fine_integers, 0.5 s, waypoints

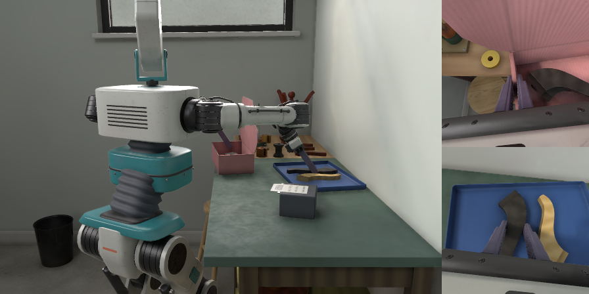R 593 -431 813, 23 -53 -82, -92 -40 0, 40. L 685 24 856, 32 -44 -84, -81 -59 0, 9. Base. Camera -980 -845 1270, 85 47 -22, 48 -88 -1
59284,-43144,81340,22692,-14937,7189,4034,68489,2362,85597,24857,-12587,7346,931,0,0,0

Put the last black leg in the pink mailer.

57842,-42682,88559,24137,-14770,7882,3075,68490,2342,85528,24843,-12583,7353,716,0,-3,-1
